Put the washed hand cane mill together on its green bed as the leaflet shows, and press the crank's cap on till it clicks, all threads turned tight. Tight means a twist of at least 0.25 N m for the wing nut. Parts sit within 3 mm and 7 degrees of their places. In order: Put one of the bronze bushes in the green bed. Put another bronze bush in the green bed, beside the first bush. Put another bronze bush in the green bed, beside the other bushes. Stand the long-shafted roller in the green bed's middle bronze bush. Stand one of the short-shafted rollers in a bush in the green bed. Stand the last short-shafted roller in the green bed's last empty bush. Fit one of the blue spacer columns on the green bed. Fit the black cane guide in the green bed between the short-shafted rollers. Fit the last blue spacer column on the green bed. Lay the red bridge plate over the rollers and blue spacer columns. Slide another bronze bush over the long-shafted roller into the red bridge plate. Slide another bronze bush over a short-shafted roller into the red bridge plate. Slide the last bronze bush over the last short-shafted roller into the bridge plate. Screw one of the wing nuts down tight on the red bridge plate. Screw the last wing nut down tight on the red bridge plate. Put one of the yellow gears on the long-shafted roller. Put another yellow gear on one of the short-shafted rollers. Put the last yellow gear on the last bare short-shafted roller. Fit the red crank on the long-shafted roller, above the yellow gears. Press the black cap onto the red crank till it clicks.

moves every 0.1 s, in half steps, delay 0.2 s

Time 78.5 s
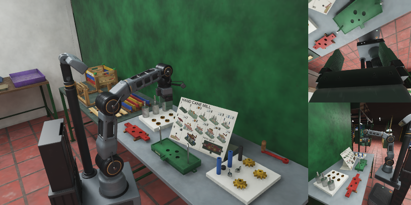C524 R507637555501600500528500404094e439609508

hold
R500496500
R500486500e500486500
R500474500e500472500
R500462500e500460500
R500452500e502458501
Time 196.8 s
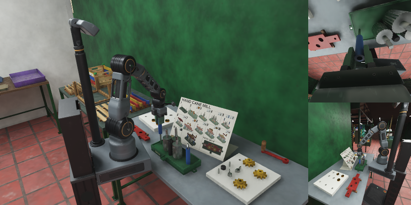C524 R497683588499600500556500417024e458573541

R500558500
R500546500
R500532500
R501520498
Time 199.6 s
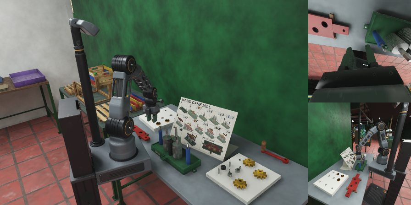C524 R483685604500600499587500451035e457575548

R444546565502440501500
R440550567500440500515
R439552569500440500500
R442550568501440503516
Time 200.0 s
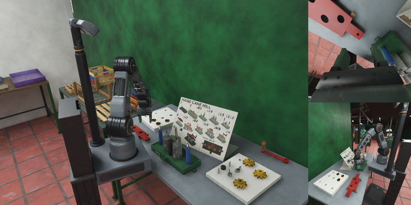C524 R471694617500600500600500492063e455579561

R442550568501440503500
R444548565502444501514
R447546559502448501500
R459538546502460501500
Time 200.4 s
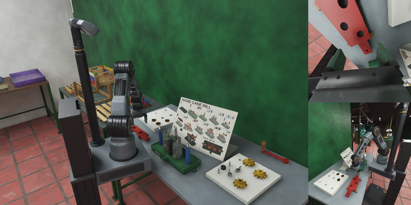C524 R458704632500600499594500535087e452588575

R478530526502478501500
R491518511502490501500
hold
hold
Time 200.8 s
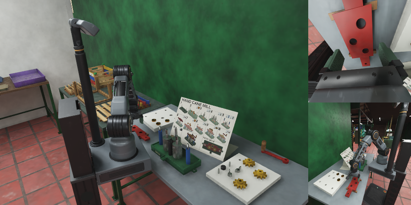C524 R451712640500600499583500556093e448596584

hold
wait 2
R498514499
R497530501
R496544500
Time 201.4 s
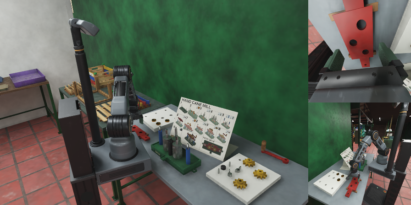C524 R451712640500600500582500557093e448597584

R496548502
R498542499
R498528499
R500514500
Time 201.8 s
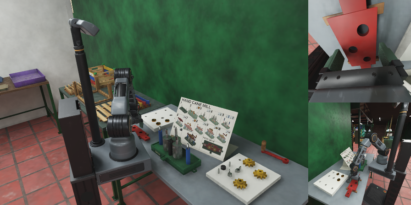C524 R450721640500600500582500557093e448602588

R500504500
hold
R500498500500502500475
hold
R500500500
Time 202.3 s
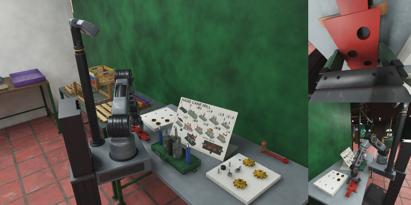C524 R450724640500600500582500557093e448605590

hold
hold
hold
hold
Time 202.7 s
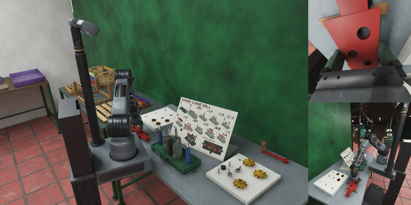C524 R450724640500600500583500556090e448605590

hold
R500490500
R502480501
R504464498
R505446496
R508444491501508498500
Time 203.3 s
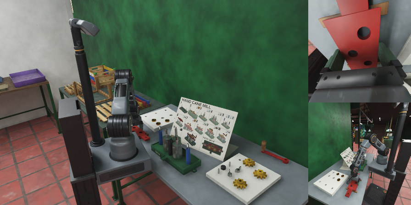C524 R450724640500600499583501556090e448604590

R511438488501518498500
R516440481500524500500
R518442478502526501500
R520448474500526500500
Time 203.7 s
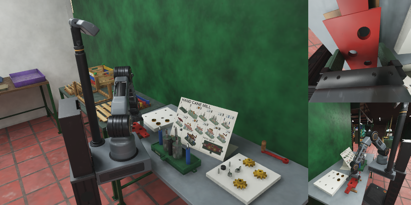C524 R452715638500600499586500550090e448598585

R520448477500526500500
R520448477500526500500
R520448477501526498500
R519448476501526498500
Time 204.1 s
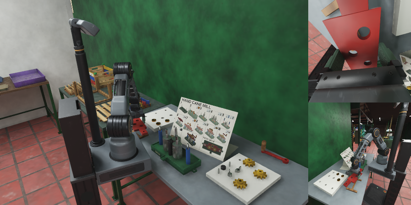C524 R456705633500600500595500533090e450590577

R520448474500526500500
R522450474500528500500
R522452474500528500500
R523456472500530500500
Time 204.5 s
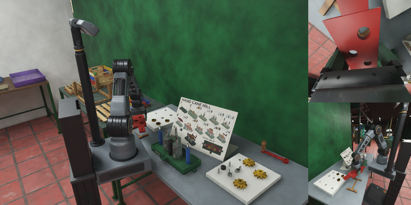C524 R460696628500600500599500513090e451584570

R524456470500532500500
R526462467500534500500
R527464469501536498500
R528468468500538500500
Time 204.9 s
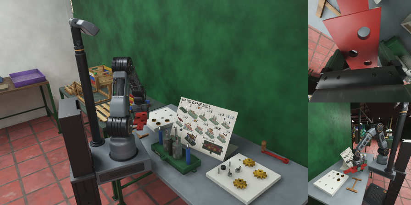C524 R465688623500600500599500490090e452580562

R528470468500538500500
R528474463500540500500
R530476464500540500500
R530478464500540500500
